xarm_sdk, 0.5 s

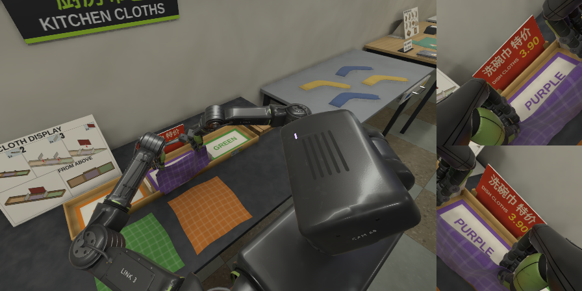R 597 -81 150, -1 1 -100, 98 19 -1, 0, tips 16 30 123, 20 45 124, 4 45 124, -12 46 122, -28 49 109. L 598 82 147, -1 0 -100, -98 20 1, 0, tips 15 -32 123, 21 -45 124, 4 -44 124, -12 -47 122, -27 -49 110. Base. Camera -4 252 764, 59 -45 -66, -62 -79 -2
right.set_servo_cartesian([596.6, -80.7, 149.6, -179.5, -0.6, 101.1])
right.set_gripper_position(1)
right.move_thumb(15.7, 29.8, 123.2)
right.move_index(20.4, 44.5, 123.5)
right.move_middle(3.7, 45.4, 124.4)
right.move_ring(-12.4, 46.5, 122.1)
right.move_little(-27.7, 49.1, 109.0)
left.set_servo_cartesian([598.1, 81.8, 146.7, 179.4, -0.1, -101.4])
left.set_gripper_position(0)
left.move_thumb(15.2, -32.0, 123.0)
left.move_index(21.4, -44.7, 123.6)
left.move_middle(4.3, -43.7, 123.6)
left.move_ring(-12.2, -47.1, 121.9)
left.move_little(-27.4, -49.1, 109.5)
base.move(0.0, 0.0, 0.0)

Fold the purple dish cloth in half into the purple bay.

right.set_servo_cartesian([658.5, -83.3, 107.7, -182.6, -0.1, 100.9])
right.set_gripper_position(0)
right.move_thumb(16.3, 37.0, 121.6)
right.move_index(19.8, 40.9, 122.1)
right.move_middle(4.2, 43.9, 124.0)
right.move_little(-28.0, 49.1, 108.8)
left.set_servo_cartesian([660.1, 78.9, 104.4, 182.1, 0.4, -101.8])
left.move_thumb(16.1, -38.3, 121.3)
left.move_index(20.3, -40.7, 122.5)
left.move_middle(4.2, -43.8, 123.6)
left.move_ring(-12.2, -47.6, 121.5)
left.move_little(-27.4, -49.4, 109.5)
base.move(0.1, -0.2, 0.0)
